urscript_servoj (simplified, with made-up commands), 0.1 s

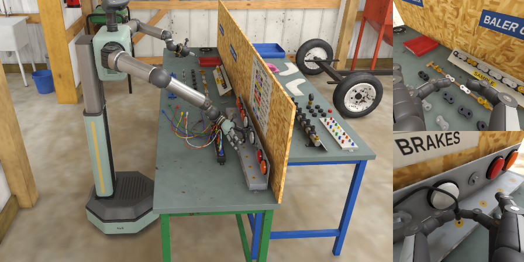R joints 86 43 -126 67 -19 -45 -128, 780 -518 86, 73 -52 -44, -57 -82 2, 7, tips 0 -15 129, 23 77 145, 0 10 131, -23 78 145. L joints 65 87 -76 125 -43 -63 -134, 561 516 227, 73 50 -47, 57 -82 1, 25, tips 0 23 129, 23 -102 129, 0 -20 131, -23 -103 129. Torso joints 820. Base. Camera 429 -2123 1057, 5 87 -49, 100 -5 0
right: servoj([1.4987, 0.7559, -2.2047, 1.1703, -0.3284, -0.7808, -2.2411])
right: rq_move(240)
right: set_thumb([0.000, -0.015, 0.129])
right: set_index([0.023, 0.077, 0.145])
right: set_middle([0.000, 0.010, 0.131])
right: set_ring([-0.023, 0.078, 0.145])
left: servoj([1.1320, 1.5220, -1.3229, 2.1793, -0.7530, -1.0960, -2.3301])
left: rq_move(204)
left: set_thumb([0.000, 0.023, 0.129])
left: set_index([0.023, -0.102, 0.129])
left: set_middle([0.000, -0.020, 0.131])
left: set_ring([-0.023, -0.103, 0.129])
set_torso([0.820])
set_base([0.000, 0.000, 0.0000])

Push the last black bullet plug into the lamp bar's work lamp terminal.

right: servoj([1.4632, 0.7329, -2.2136, 1.1299, -0.2993, -0.7743, -2.2353])
right: rq_move(255)
right: set_thumb([0.000, -0.003, 0.121])
right: set_middle([0.000, -0.009, 0.118])
right: set_ring([-0.023, 0.077, 0.145])
left: set_middle([0.000, -0.020, 0.130])
